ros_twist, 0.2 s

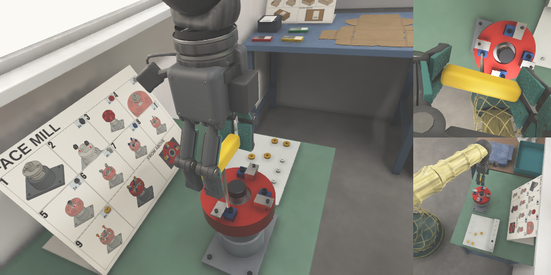R 746 184 276, 0 0 -100, -24 -97 0, 83. Base. Camera 658 434 522, 30 -73 -61, -95 -28 -14

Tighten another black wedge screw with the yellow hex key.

twist: {linear: {x: -0.002, y: 0.002, z: 0.001}, angular: {x: -0.04, y: 0.00, z: 2.18}}
gripper: {position: 0.073}
cmd_vel: {linear: {x: 0.000, y: 0.000}, angular: {z: 0.00}}
